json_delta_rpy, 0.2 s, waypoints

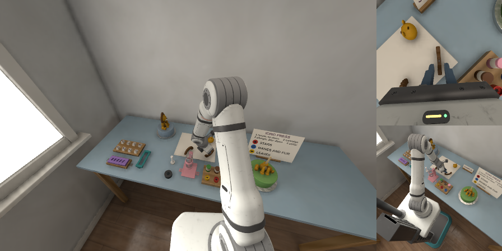R 543 33 86, 27 -35 -90, -78 -63 1, 24. Base. Camera 7 152 778, 75 2 -66, 3 -100 0

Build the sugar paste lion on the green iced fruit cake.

{"arm": {"position": {"x": 4.7, "y": -5.0, "z": -22.7}, "rotation": {"roll": 0.5, "pitch": 0.0, "yaw": 0.0}}, "base": {"forward": 0.1, "left": 0.0, "turn_left": 0.0}}
